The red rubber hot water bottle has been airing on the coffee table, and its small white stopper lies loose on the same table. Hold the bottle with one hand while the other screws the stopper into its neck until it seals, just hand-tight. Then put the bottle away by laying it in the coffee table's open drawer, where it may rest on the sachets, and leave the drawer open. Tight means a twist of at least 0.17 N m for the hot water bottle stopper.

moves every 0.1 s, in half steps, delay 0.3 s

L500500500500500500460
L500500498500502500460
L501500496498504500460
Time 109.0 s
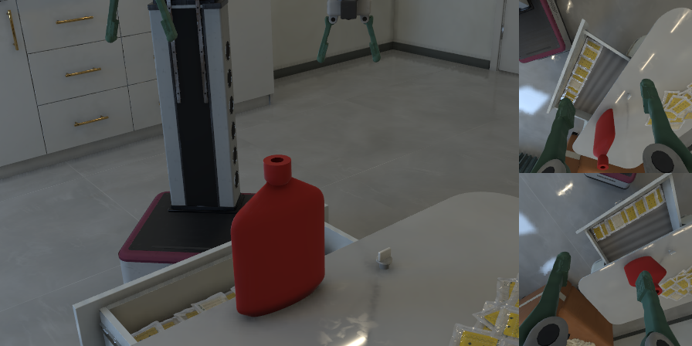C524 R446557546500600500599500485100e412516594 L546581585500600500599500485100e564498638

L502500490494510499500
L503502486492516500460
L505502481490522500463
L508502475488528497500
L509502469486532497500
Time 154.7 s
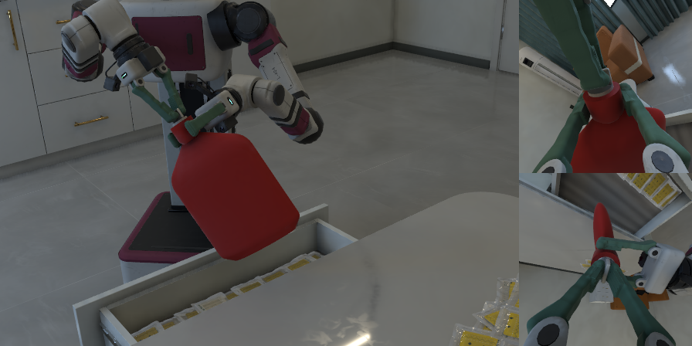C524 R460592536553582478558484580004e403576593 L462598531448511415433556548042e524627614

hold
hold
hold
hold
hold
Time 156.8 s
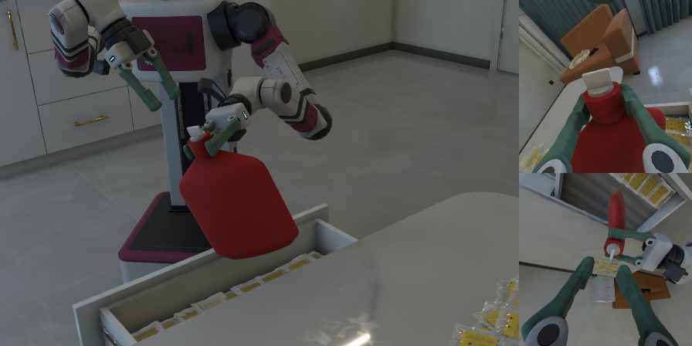C524 R455584539553582478559483579036e400574592 L469609535455526415419528551042e530626619

L525534516527482518500
L525532516525482518500
L527532517525480518500
L527532518525480518500
L525532518525480516500
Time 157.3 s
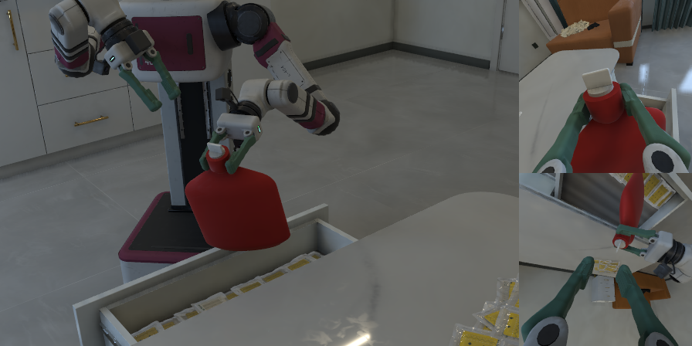C524 R455584539553582478559483579036e400574592 L477620540462540417409499541042e536625623

L525532518523478516500
L525530518523476518500
L527530518523476518500
L525528518523476518500
L525528518523476518500
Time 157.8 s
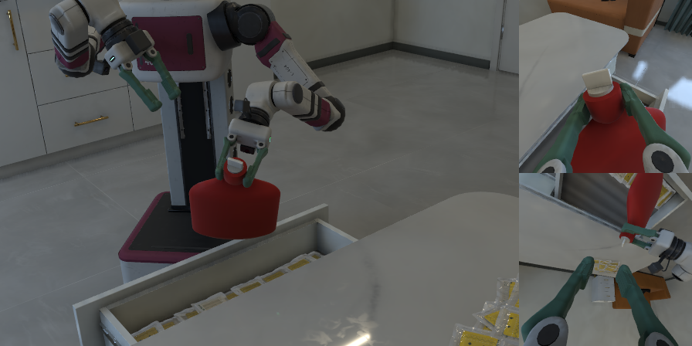C524 R455584539553582478559483579036e400574592 L484629544470552420405475520042e539624627

L525530518521474515500
L525528518521474515500
L524526520521474517500
L524528520519472517500
L524528520519472517500
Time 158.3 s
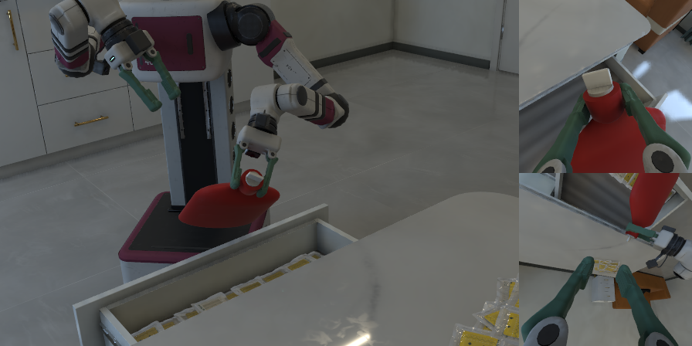C524 R455584539552582478559483579036e400574592 L491638549478564426410458490042e542624630

L524526520521472517500
L524526520519472515500
L525524518517470514500
L522524519517470514500
L522524519517470514500
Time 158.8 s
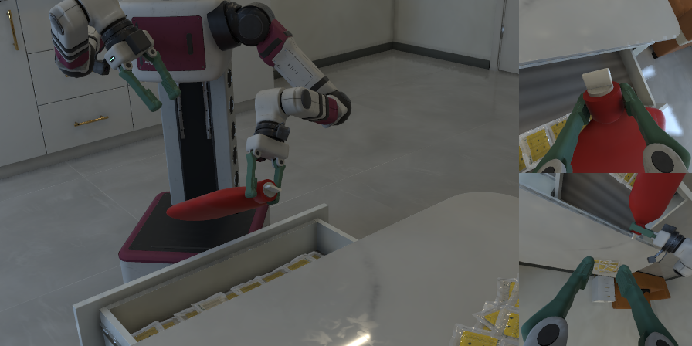C524 R455584539552582478559483579036e400574592 L498646554486573433425449459042e544623633

L522524519515470514500
L522524519515468514500
L522522519515468514500
L522522521516468512500
L522522521514468511500
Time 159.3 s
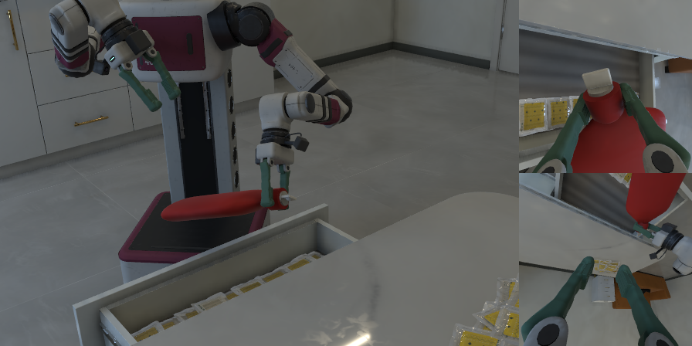C524 R455584539552582478559483579036e400574592 L504653559495581442448448432042e545623636

L520522519514468511500
L522520519514468511500
L520520519512466511500
L522520519512466511500
L520520519512468511500
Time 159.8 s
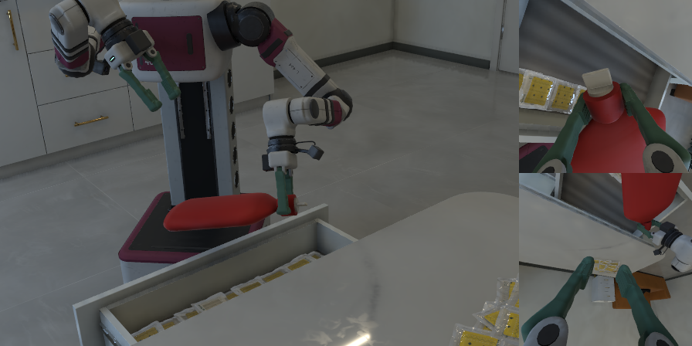C524 R455584539552582478559483579036e400574592 L511660565503588453478455414042e545623637

L520518521510468509500
L520518521510466509500
L520518519510466509500
L520518519508466508500
L518518519509466506500
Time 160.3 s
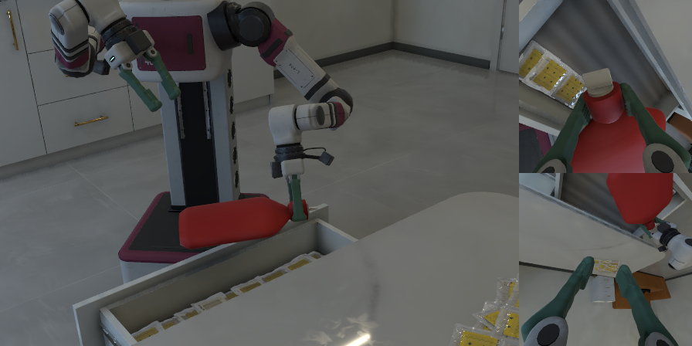C524 R455584539552582478559483579036e400574592 L517666570509593465512464407042e545623638

L519520517509468506500
L521530507507472506500
L524540495503476503500
L525554481501484502500
L527566471501490504500
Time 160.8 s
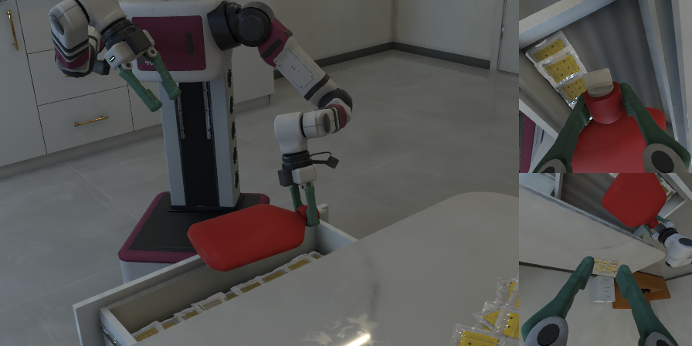C524 R455584539552582478559483579036e400574592 L523672575514597478544474414042e545623639

L528578466
L529584462
L527582463
L524574467
L518562473
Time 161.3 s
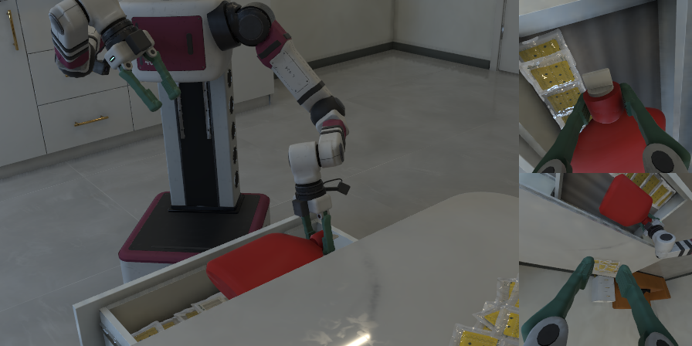C524 R455584539552582478559483579036e400574592 L530689569515598485557479421042e539628635

L515550481
L509538488
L506528491
L503520495
L500514498
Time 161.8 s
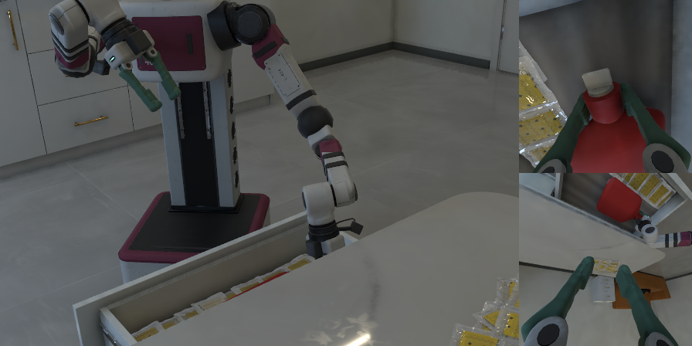C524 R455584538552582478559483579036e400574592 L536710562515598485557479421042e531629624

L500508500
L500504500500500498500
hold
L500502500
hold
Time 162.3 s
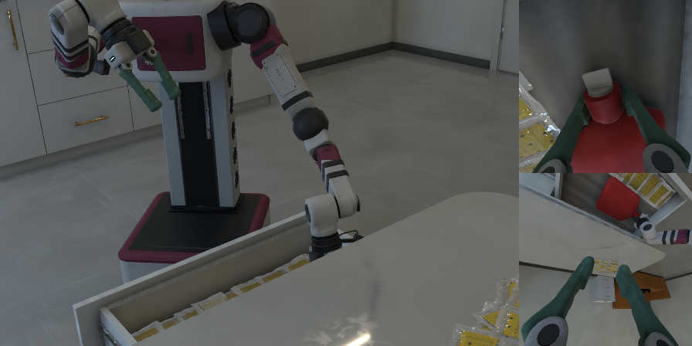C524 R455584539552582478559483579036e400574592 L537716560514597482557478421042e528629621

hold
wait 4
R499500498
hold
R500500500
hold
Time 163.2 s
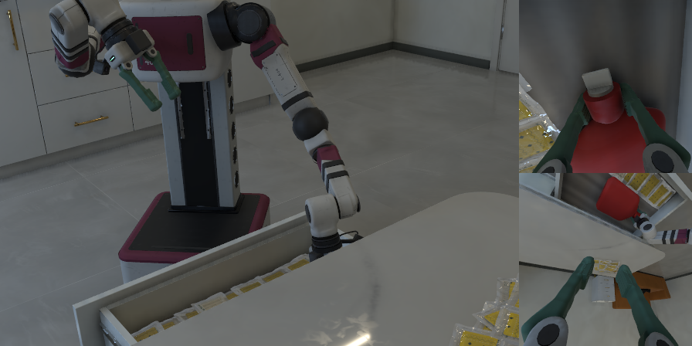C524 R455584539552582478559483579036e400574592 L537716560514597482557477421042e528629621

L500502500503500497518
hold
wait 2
L500498498
hold
hold
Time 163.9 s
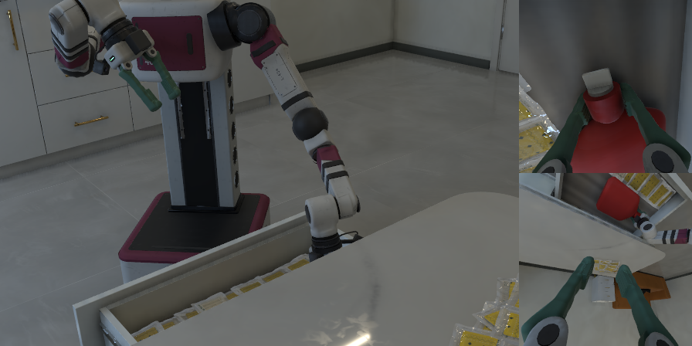C524 R455584538552582478559483579036e400574592 L537716561514597482556477421045e528629620

R500500500
L500498502
L500492502
L500482502
L497470503
